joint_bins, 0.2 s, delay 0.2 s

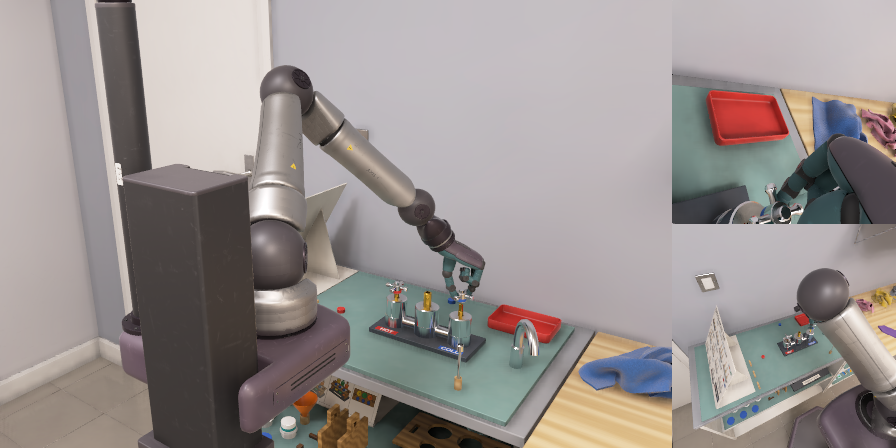R joints -33 51 -49 108 50 10 3, 563 -102 149, 0 -1 -100, 70 -71 0, 8, tips 15 30 124, 15 61 126, 7 45 63, -10 42 56, -22 42 51. Torso joints 737. Base. Camera -608 -609 724, 77 56 -32, 58 -81 -1

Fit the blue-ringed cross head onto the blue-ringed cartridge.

134 125 136 129 126 123 121 0 128 128 128 128 128 128 128 128 128 128 128 128 128 128 128 128 128 128 128
